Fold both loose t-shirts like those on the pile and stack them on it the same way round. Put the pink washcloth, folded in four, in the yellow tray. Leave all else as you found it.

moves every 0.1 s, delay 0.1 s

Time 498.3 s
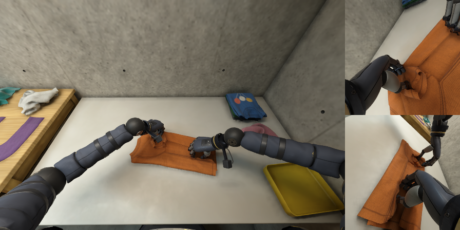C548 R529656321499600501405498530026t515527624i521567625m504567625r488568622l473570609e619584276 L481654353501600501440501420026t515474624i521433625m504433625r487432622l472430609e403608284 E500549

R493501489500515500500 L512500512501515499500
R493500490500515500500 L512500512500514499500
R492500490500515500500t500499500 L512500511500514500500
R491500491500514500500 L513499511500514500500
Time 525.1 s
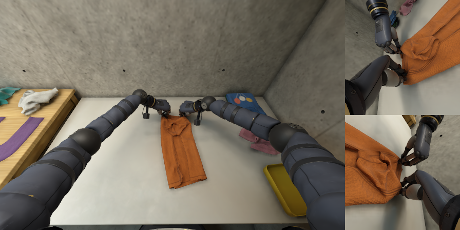C548 R519653386505596528409493540000t514549624i524558627m504546625r488547621l473549609e586586305 L488653387504598518401507485000t513458625i523448626m506452626r487454622l473451609e428594307 E500549

R500500500
R500499500 L500498499
R499491498501500499500 L500491497502500501500
R498483496503500499500 L499484495504499501500e481497497
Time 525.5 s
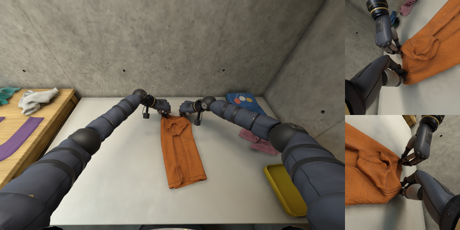C548 R518652385505596528409493540000t514549624i524558627m504546625r488547621l473549609e586586304 L488651386504598519401507485000t513458625i523448626m506452626r487454622l473451609e426594307 E500549

R499479494503500499500 L498480492504499501500
R499479493503500498500 L499479490504499500500
R499480492503499498500 L500480489504499500500
R499481491503499499500 L500481488505498501500
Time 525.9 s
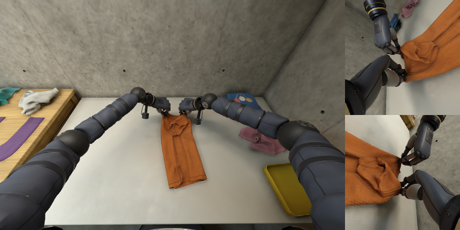C548 R518643383507594533408493539000t514549624i524558627m504546625r488547621l473549609e591582304 L488643383503597526402507483000t513458625i523448626m506452626r487454622l473451609e417594305 E500549

R500481490503499499500 L500481487505498501500
R500481488503498499500 L501481486505498501500
R501481487504498498500 L501481485505498501500
R501481486504498498500 L501482483505498501500
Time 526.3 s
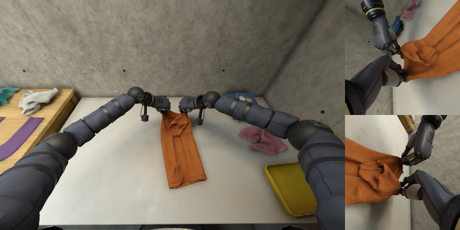C548 R518635378508592538407493537000t514549624i524558627m504546625r488547621l473549609e597580302 L488635377500594533402507481000t513458624i523448626m506452626r487454622l473451609e409593302 E500549

R501482484504498499500 L502483481505497501500
R501482482504498499500e514491494 L503483479505497501500
R502483480504498498500e514492493 L503483476505497501500
R503483479504497498500 L503483475505497502500
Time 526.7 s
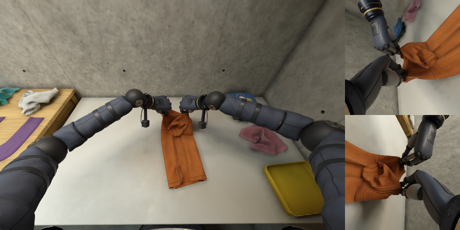C548 R519627371509589544406493533000t514549624i524558627m504546625r488547621l473549609e603576299 L488627368497591541403507477000t513458624i523448626m506452626r487454622l473451609e403593298 E500549

R504484477504497499500 L504483473505496502500
R504485478504497499500 L504485474505496502500
R502491485 L503490484504498501500
R500497495501499499500
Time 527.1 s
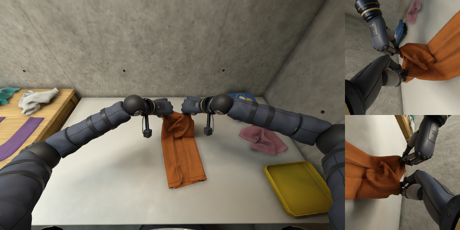C548 R520621362509587549405493529000t514549624i524558627m504546625r488547621l473549609e608575295 L490621359493588547404507473000t513457624i523448626m506452626r487454622l473451609e400594296 E500549

hold
hold
L500500500
hold
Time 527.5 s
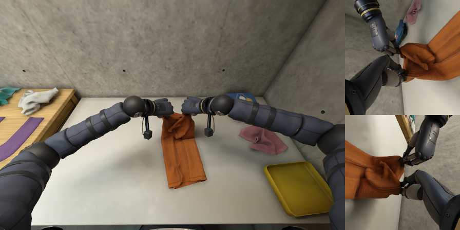C548 R520621362509586550405493529000t514549624i524558627m504546625r488547621l473549609e608575294 L490621358493588547404507473000t513457624i523448626m506452626r487454622l473451609e400594295 E500549

R501499499 L500500499
R500499499 L500500499
hold
hold
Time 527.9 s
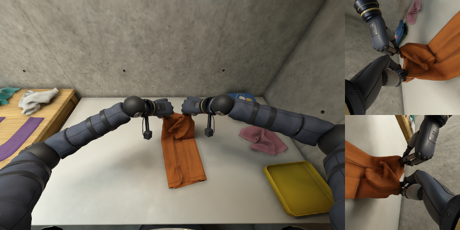C548 R520621362509586550405493529000t514549624i524558627m504546625r488547621l473549609e608575294 L490621358493588547404507473000t513457624i523448626m506452626r487454622l473451609e400594295 E500549

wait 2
B495500500
B483500500
B467500500
B454500500
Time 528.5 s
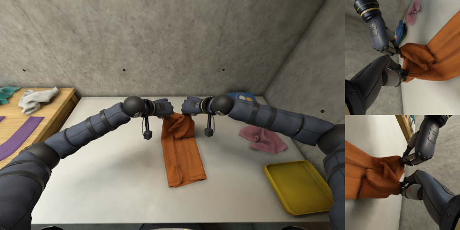C548 R520622361509587549405494529000t514549624i524558627m504546625r488547621l473549609e608575290 L490622358493588547404507473000t513457624i523448626m506452626r487454622l473451609e400594291 E500549

B448500500
B450500500
B458500500
B472500500
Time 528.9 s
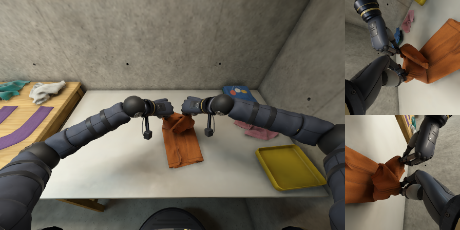C548 R520620363509586550405493529000t514549624i524558627m504546625r488547621l473549609e608575294 L490620359493588548404507473000t513457624i523448626m506452626r487454622l473451609e400595295 E500549

B488500500
hold
L500502503
hold
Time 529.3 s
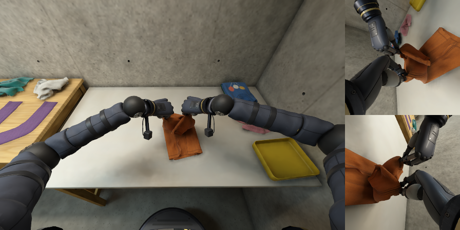C548 R520621362509586550405493529000t514549624i524558627m504546625r488547621l473549609e608575294 L490621358493588547404507473000t513457624i523448626m506452626r487454622l473451609e400594295 E500549

hold
hold
hold
hold
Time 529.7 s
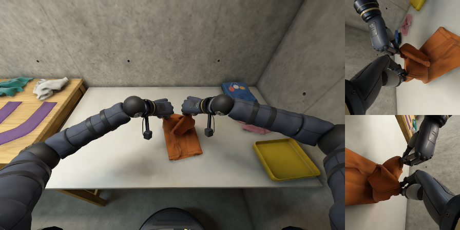C548 R520621362509586550405493529000t514549624i524558627m504546625r488547621l473549609e608575295 L490621358493588547404507473000t513457624i523448626m506452626r487454622l473451609e400595295 E500549

hold
hold
hold
hold
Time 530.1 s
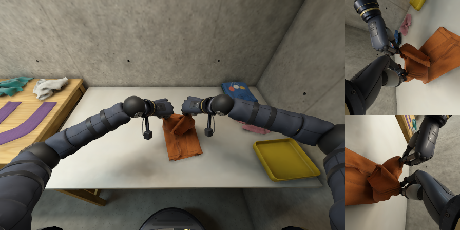C548 R520621362509586550405493529000t514549624i524558627m504546625r488547621l473549609e608575294 L490621358493588547404507473000t513457624i523448626m506452626r487454622l473451609e400594295 E500549

hold
hold
hold
hold
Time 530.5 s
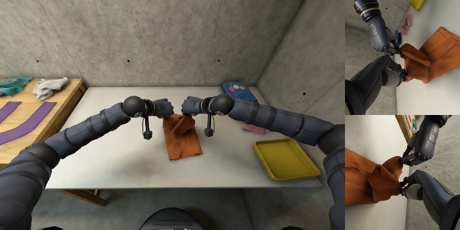C548 R520621362509586550405493529000t514549624i524558627m504546625r488547621l473549609e608575294 L490621358493588547404507473000t513457624i523448626m506452626r487454622l473451609e400594295 E500549

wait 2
R500500499 L500501499
R503504493502498500500 L502504492503500500500
R505507487504497500500 L505507485505499500500
R506509484505497500500 L507509482506499501500
R507511484505496500500 L507510482506500501500
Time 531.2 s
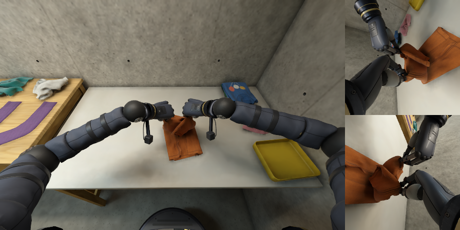C548 R521623359508584553404492526000t514549624i524558627m504546625r488547621l473549609e612577290 L491623354493586551404508472000t513457624i523448626m506452626r487454622l473451609e400598292 E500549

R506512485504496501500 L506512483506500500500
R506513486504497501500 L505514484505499500500
R506514486505497500500 L505514484505499501500
R505514486505496500500 L506514485505500501500
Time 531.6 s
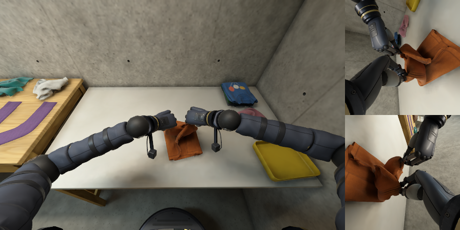C548 R524628352504581559403490520000t514549624i524558627m504546625r488547621l473549609e616580283 L493628347492581558404510473000t513457624i523448626m506452626r487454622l473451609e401605286 E500549

R506515487504497500500 L506515486505500501500
R505516487504497500500 L506516486505499501500
R505517488505497500500 L506518486505499501500
R506518488505497500500 L505519486505500501500
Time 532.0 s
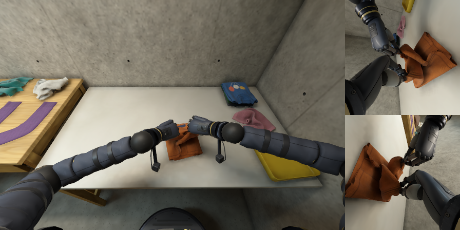C548 R526635347501576565402489515000t514549624i524558627m504546625r488547621l473549609e619584276 L496635341490576564404511472000t513457624i523448626m506452626r487454622l473451609e402611280 E500549

R506520488504497500500 L505520487505500501500
R505521489504497500500 L505520488505499500500
R505522490505497500500 L505521488504499500500
R505521491505498500500 L505521489504500501500
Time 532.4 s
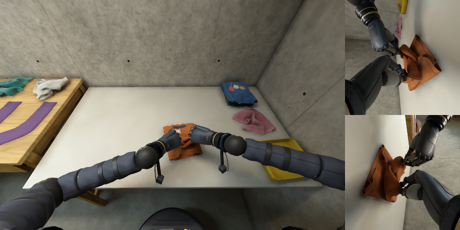C548 R528643342498572570401488509000t514549624i524558627m504546625r488547621l473549609e620589269 L498643336489571569405512473000t513457624i523448626m506452626r487454622l473451609e404617271 E500549

R503513494 L503514493
R500505498501499500500
hold
hold
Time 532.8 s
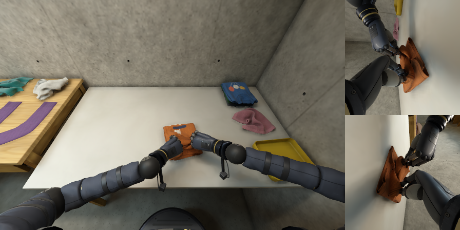C548 R529648340497569572401488507000t514549624i524558627m504546625r488547621l473549609e619592266 L499648334489569571404512473000t513457624i523448626m506452626r487454622l473451609e405619269 E500549

hold
hold
L499500501
L499500502
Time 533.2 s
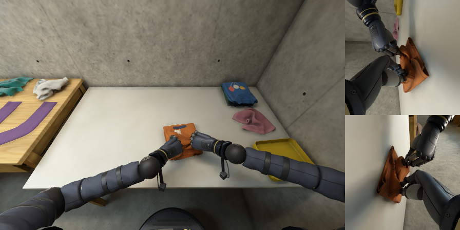C548 R529648340496569572401488507000t514549624i524558627m504546625r488547621l473549609e619592266 L499648334489569571404512473000t513457624i523448626m506452626r487454622l473451609e405619269 E500549

hold
hold
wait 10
L499500500
Rt504525487i496481492m501496497r499504501l499504501 Lt505472485i497518492m499507495r500495500l499496501
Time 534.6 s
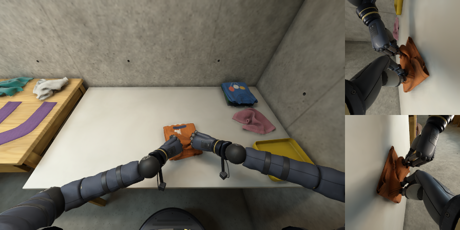C548 R529648340497569572401488507000t514549624i524558627m504546625r488547621l473549609e620592266 L499648334489569571404512473000t513457624i523448626m506452626r487454622l473451609e405619269 E500549

R501500500t502501497i496496496m500507499r500511501l497512501 L499500500t503494496i498500499m499494499r500490500l497487501
Rt501480501i497510499m499523503r499521501l499521500 L499500500t502515500i499485499m499484500r500481501l498481501
R501500500t502479501i497512499m499521501r500516500l500517500 L498500499t503521501i501483500m499482501r500479501l500481500
R501500500t500472501i498512499m500516501r501508499 Lt503523501i501481499m499487500r500487499l502489499
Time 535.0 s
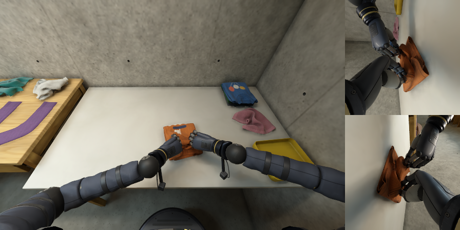C548 R529648340496569572401488507014t516536624i522566626m503564626r487565622l471568610e620592266 L498648334489569571404512473015t515468624i521437626m505438626r487436623l471433610e405618269 E500549

Rt500486500i499505500m501506499r501506499l501505500 L499500500t501510500i500492499m499491499r500493499l502494499
R501500500t499494500 L499500500t500502500i500498500r500498499
R502500500 Lt499498500m500497500
R502500500t500501500 L499499500i500501500
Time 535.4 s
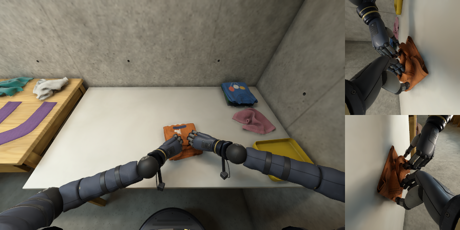C548 R530648340496569572401488507033t515522624i521571626m504570625r488570621l472572610e620591266 L498648334488569571404512473034t515478624i521429626m504430625r487429621l473427609e404618269 E500549

R502500500t500501500 L499499499
R502499500 L499499499
R503496497498500500500 L499496496498500499500
R503492494495500500500 L499492493496500499500
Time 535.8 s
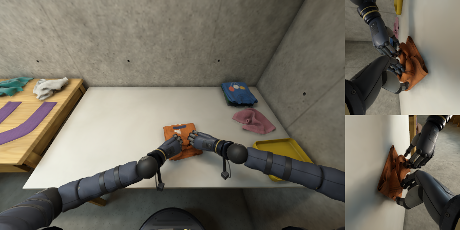C548 R531647340496570571401488507033t515523624i521571626m504570625r488571621l472573610e621590266 L497647333489570571404512473033t515477624i521429625m504429625r487429621l473427609e403618268 E500549

R504488492493499500500 L498488492494500498500
R503486492492499501500 L498486493492501498500
R502486497492499501500 L498487497492501498500
R500488501491499500500 L498488501492501498500
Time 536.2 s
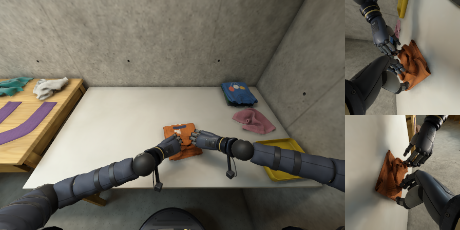C548 R532642337495577564401488507032t515523624i521571626m504570625r488571621l472573610e624581270 L496642331491577563405512473033t515477624i521429625m504429625r487429621l473427609e401615272 E500549

R500489504491499499500 L497489503491501498500
R500489505491499499500 L497489505490501498500e494485518
R500490506490499499500 L497490507490501499500
R500490508489499499500 L496490509490501499500
